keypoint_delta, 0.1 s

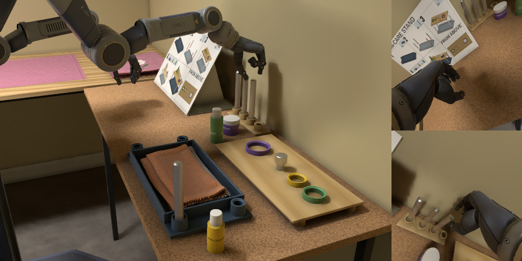R 174 343 1181, 24 97 10, 90 -26 36, 20, tips 15 22 124, 15 71 125, 7 43 74, -10 40 66, -21 39 59. L -243 409 1330, 0 100 0, -93 0 -36, 34, tips 15 -22 125, 21 -71 125, 4 -72 125, -13 -72 122, -28 -74 109. Base. Camera 521, 0 41 91, 100 1 0

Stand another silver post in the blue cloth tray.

R502521500505499502495502498t500503500i500497500m500500500r500500500l499500500 L500500500505500501496500498t500500500i500500501m500499501l500500500 B500500500
